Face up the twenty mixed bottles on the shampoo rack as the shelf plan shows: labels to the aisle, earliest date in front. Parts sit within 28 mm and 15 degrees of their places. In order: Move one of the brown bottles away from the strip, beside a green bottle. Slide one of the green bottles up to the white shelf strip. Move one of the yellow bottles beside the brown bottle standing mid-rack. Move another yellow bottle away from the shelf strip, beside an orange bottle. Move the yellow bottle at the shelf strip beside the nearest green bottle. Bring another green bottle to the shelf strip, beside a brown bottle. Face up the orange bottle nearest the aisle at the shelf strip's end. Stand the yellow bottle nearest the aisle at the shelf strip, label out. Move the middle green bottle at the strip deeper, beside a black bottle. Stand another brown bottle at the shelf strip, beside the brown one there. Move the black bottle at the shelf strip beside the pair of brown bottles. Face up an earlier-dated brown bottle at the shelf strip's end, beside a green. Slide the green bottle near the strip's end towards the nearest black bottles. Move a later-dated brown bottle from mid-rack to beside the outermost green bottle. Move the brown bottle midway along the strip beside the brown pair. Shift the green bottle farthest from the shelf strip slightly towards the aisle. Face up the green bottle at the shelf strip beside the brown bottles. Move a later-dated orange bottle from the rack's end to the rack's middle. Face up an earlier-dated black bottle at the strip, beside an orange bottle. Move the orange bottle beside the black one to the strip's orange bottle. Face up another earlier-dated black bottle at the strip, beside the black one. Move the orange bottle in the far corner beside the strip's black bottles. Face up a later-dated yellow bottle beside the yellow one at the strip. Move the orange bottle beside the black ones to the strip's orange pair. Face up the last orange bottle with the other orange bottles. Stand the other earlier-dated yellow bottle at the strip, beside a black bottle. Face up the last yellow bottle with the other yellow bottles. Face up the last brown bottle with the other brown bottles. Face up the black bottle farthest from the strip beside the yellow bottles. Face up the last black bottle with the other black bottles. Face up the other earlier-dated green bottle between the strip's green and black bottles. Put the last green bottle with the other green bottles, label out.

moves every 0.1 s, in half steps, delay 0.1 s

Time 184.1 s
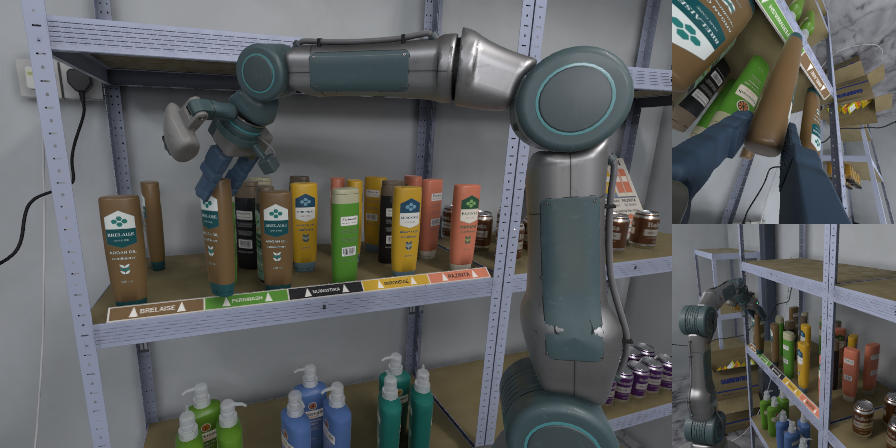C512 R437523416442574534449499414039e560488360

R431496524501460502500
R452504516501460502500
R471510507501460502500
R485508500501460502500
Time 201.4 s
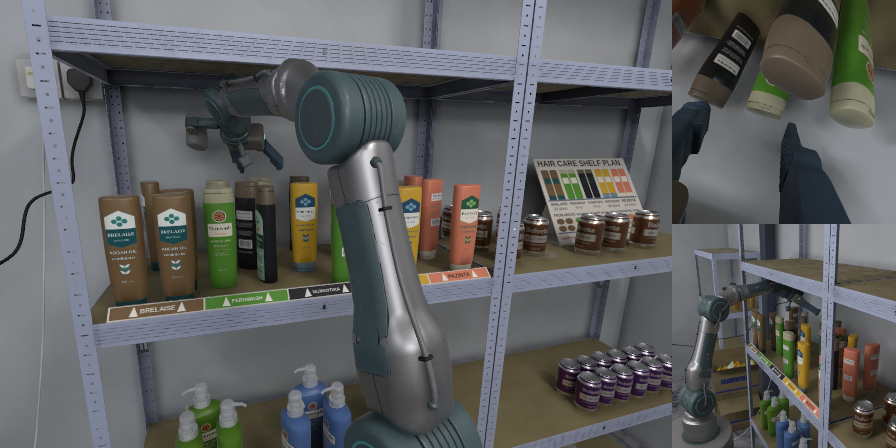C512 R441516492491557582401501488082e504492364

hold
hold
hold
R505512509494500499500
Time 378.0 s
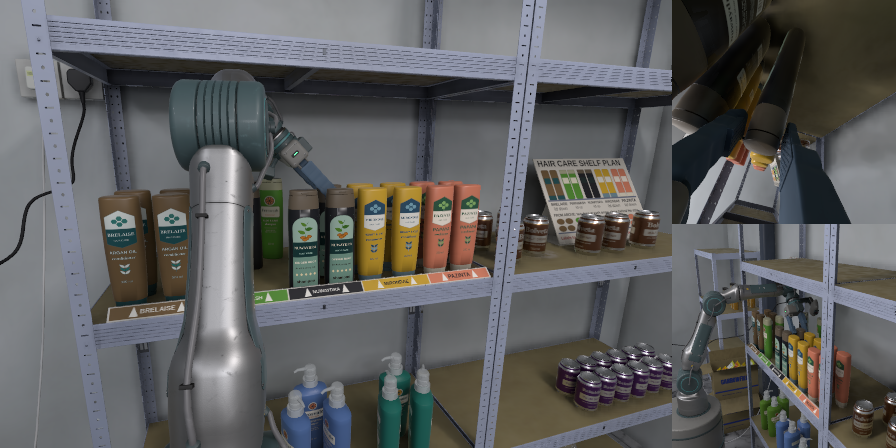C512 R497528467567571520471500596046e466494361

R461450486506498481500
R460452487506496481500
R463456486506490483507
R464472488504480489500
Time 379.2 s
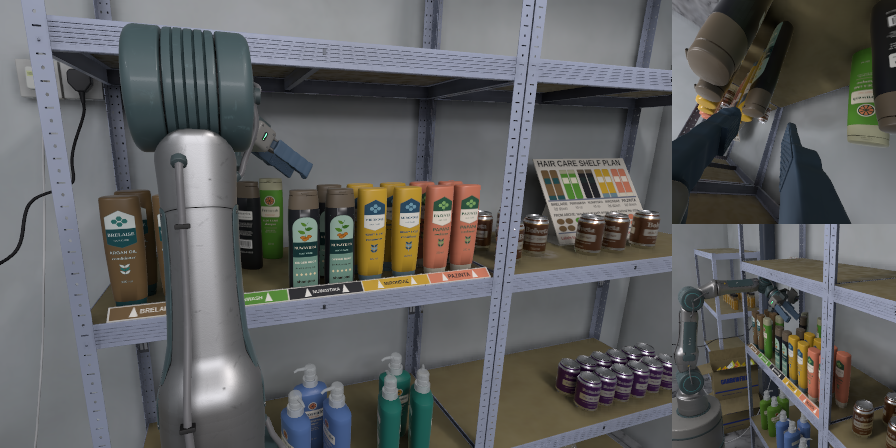C512 R476516461556557560426501568053e470487331

R478496492501462502500
R480498492500462500500
R481498493498460501500
R482498491498460501500
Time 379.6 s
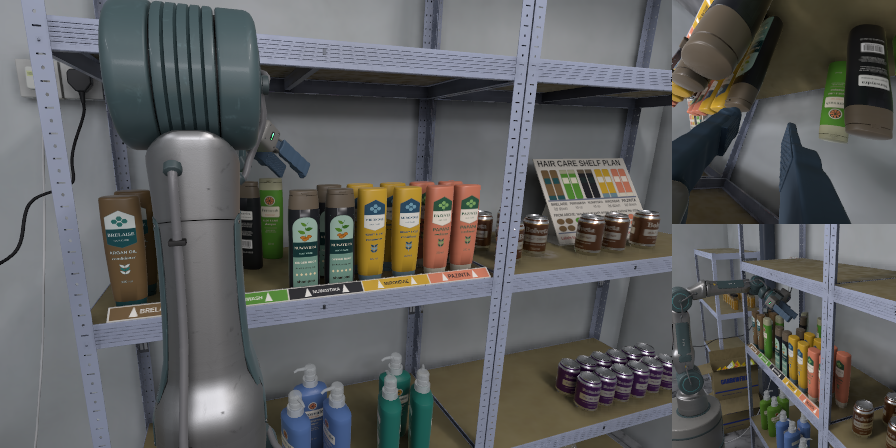C512 R472516460537557574410501544053e473487320

R482498492501460502500
R484498495501460502500
R484496496500460500500
R485498497500460500500
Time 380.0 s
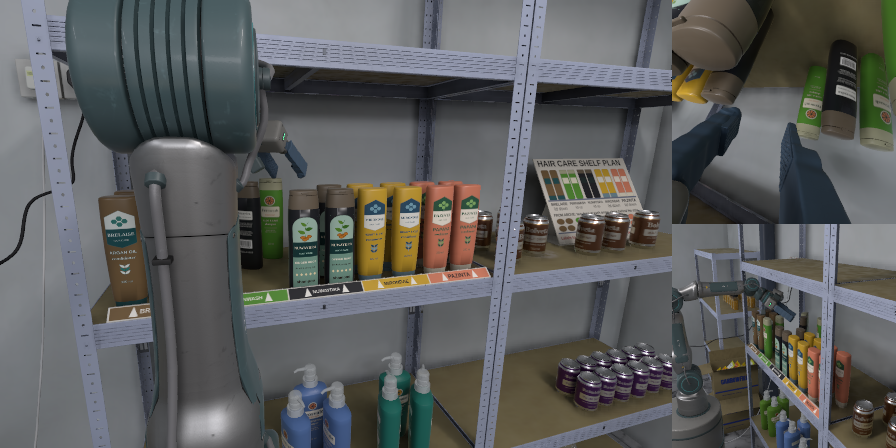C512 R468516459514557581401500516053e474487313

R485498496500460500500
R486498497500462500500
R486496498500460500500
R486498501500460500500
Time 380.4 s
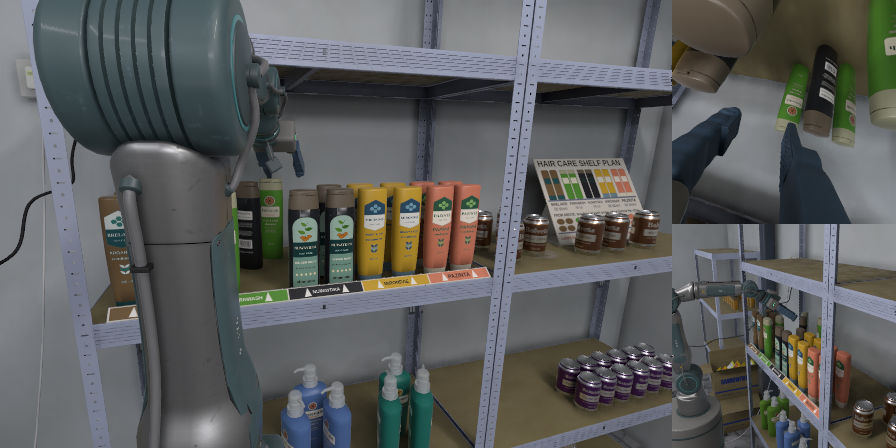C512 R465516459491557582401501489053e472488312

R487498502500460500500
R487498503500460500500
R487496502500460500500
R487496505500460500500
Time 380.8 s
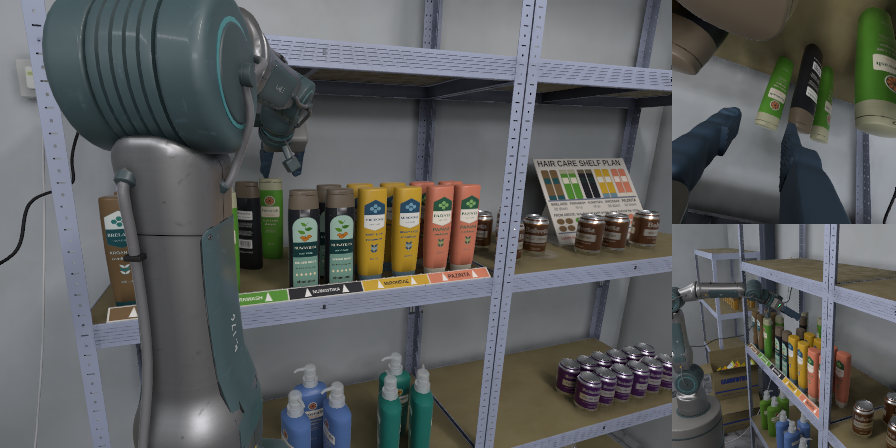C512 R463516460468557575408501461053e471487319

R487496504499460502500
R487498506501460503500
R487498508502460501500
R488498509500460500500
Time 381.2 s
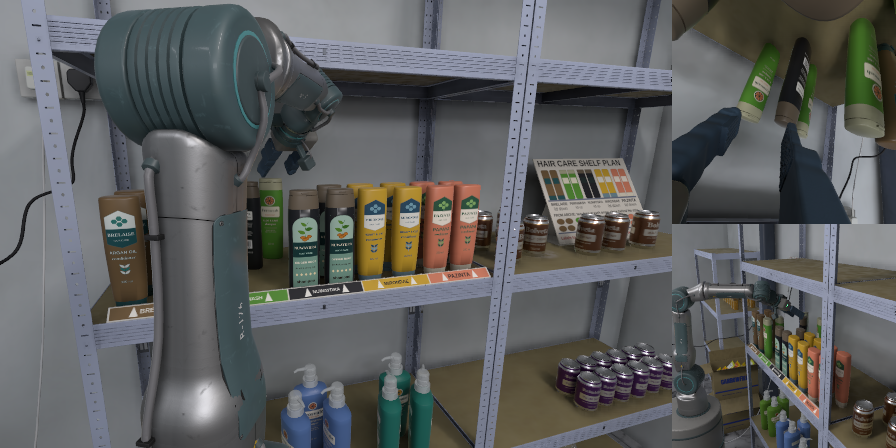C512 R460516461448557563423500436053e474487331

R486498509500460500500
R487498509500460500500
R486498511500462500500
R486500512500464500500
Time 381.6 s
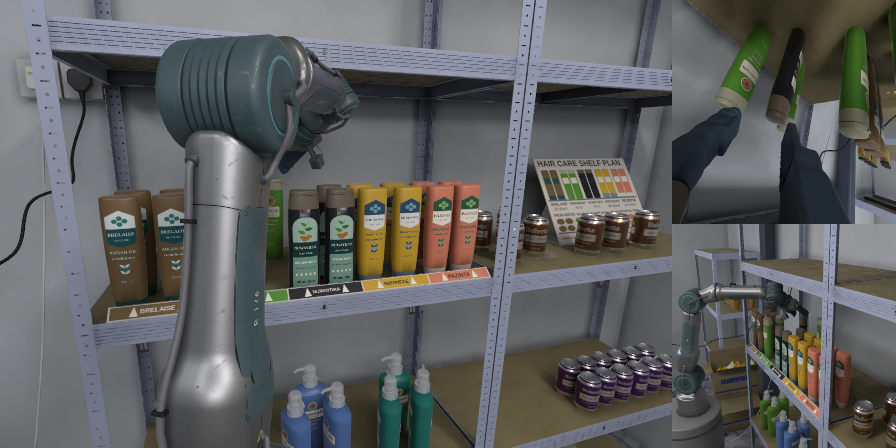C512 R458516464432558545445500417053e478490346

R486498511501466502500
R487496509501470502500
R490498507500478500500
R494498500500488500500
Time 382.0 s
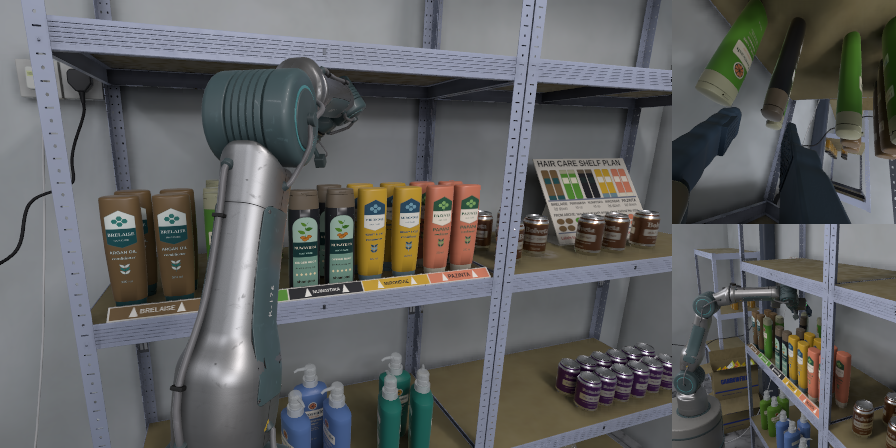C512 R455516467423558528466501406053e481494359

hold
hold
hold
R497498499
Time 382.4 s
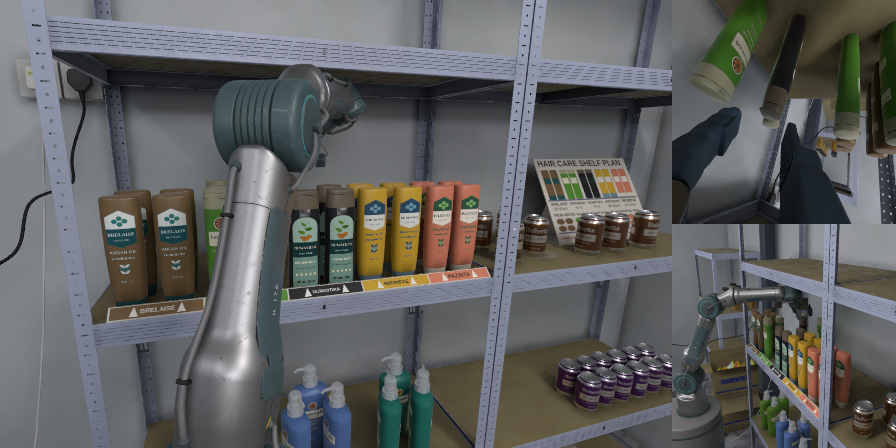C512 R455516467422557526469500405053e481494360

hold
hold
hold
R484516501498502492500
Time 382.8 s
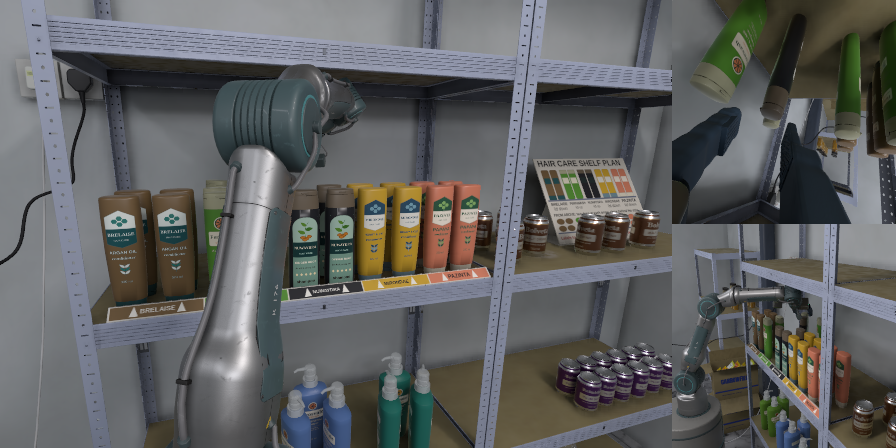C512 R455516467422557526469500405053e481494360

R468536506495502485500
R459546509494500483500
R463544510494500483500
R471538507494500483500
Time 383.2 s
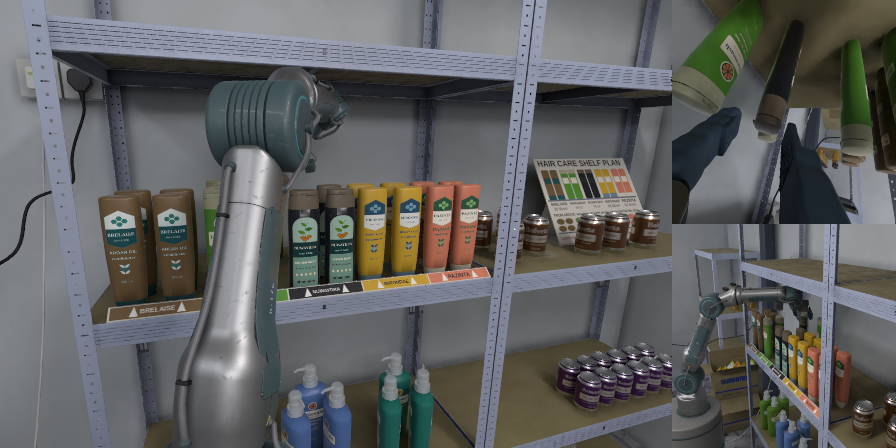C512 R448525470429567524468500405053e478494362

R475530506497500486500
R482522508499500490500
R488514508498500492500
R496506506
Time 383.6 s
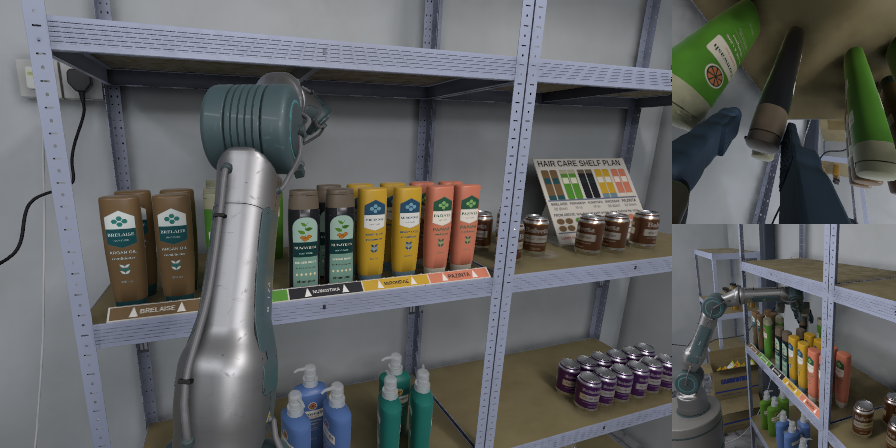C512 R444530472435573522468500405053e476495364

hold
hold
R499496496502500499460
R499496496502500499460
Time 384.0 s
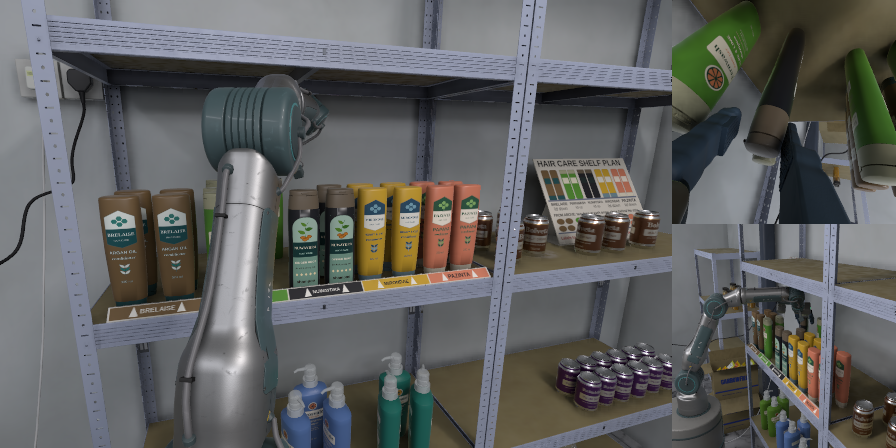C512 R444531472436573522468501405053e476496365

R499498496500500500460
hold
R499498498500500500461
hold
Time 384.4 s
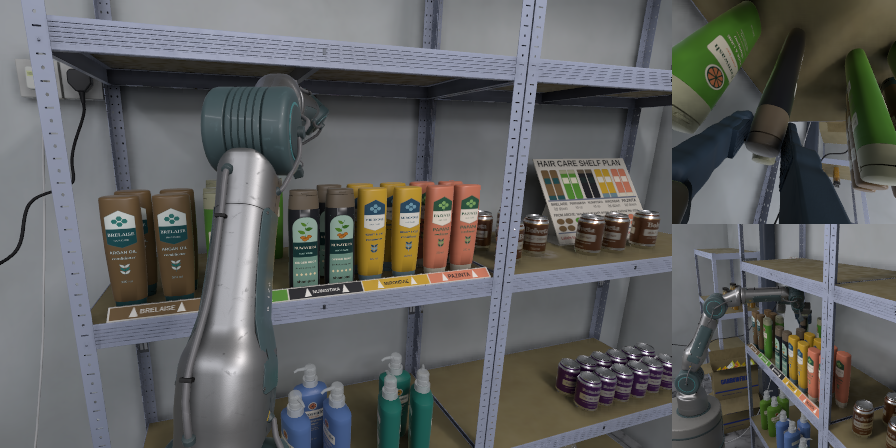C512 R444531472436573522468501405039e476496365

R499496498
R499484496
R499472496
R499472496
R499484496
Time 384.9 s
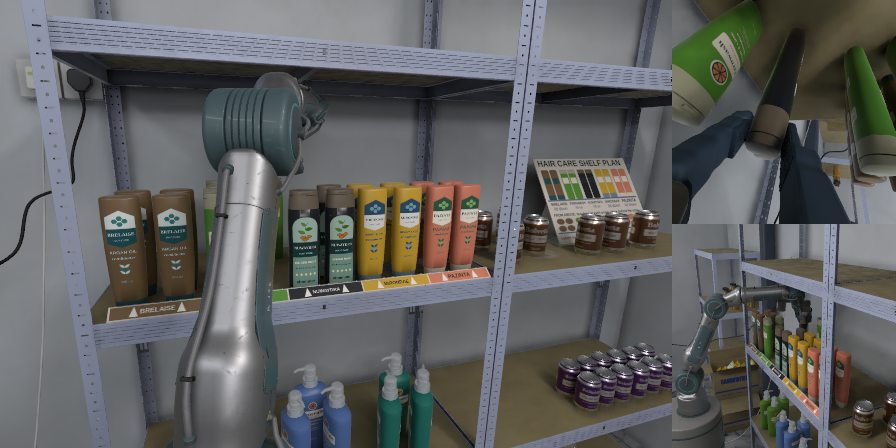C512 R444527472436573522468500405039e476496365

hold
hold
hold
R504496494500508500500
R510496493502518499500
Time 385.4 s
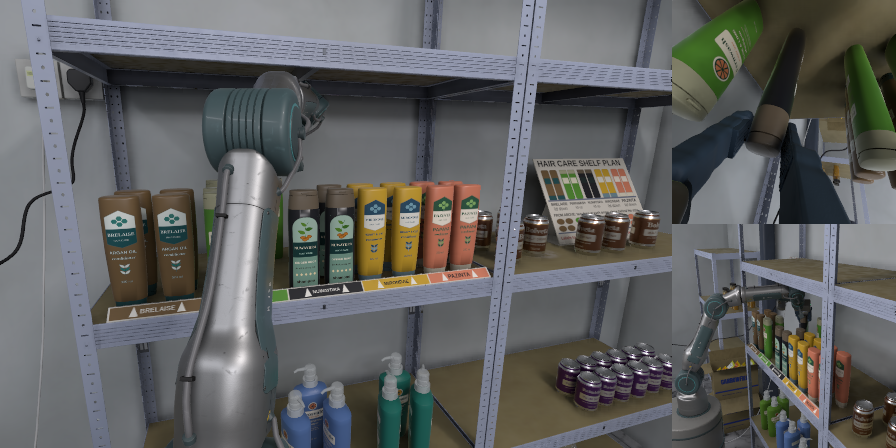C512 R444527472436573522468500405039e476495364

R513494489502528499500
R513494489502532499500
R511496491499536498500
R510496493499538498500
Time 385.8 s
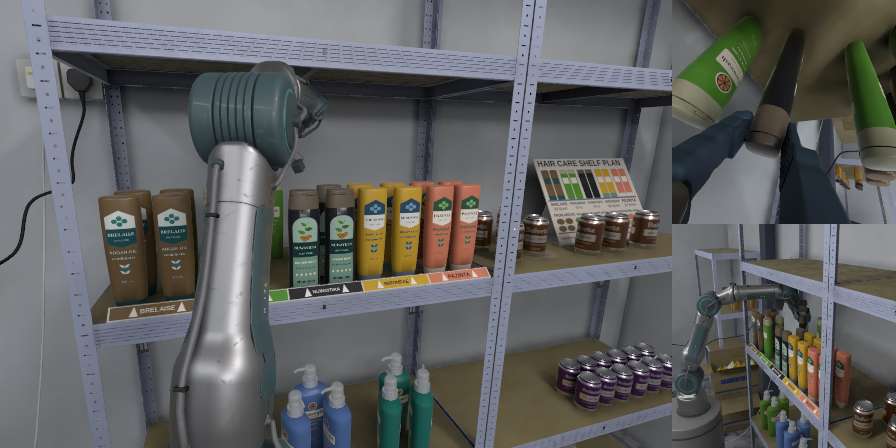C512 R447527471442573535449501414039e475491353

R510494494500538500500
R510494493502538499500
R512496493502540499500
R509496492500540500500
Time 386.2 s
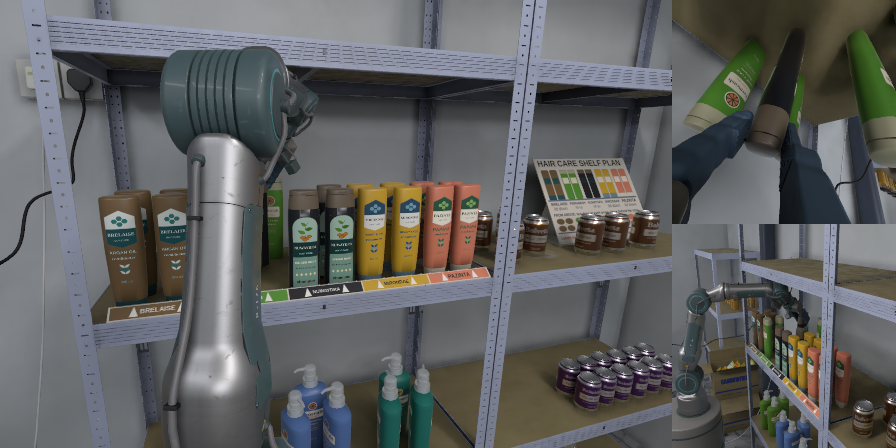C512 R449527470454573550427501432039e473489342

R511494494500538500500
R509494495500538500500
R512496493502538501500
R513496493502538501500
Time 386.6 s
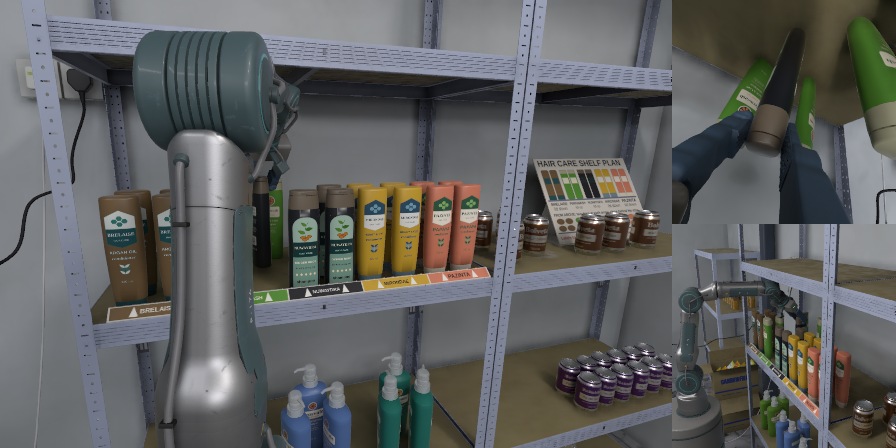C512 R451527469470573561410501455039e472488335

R514494493500538500500
R513494494500538500500
R513496493500538500500
R514496493500540500500
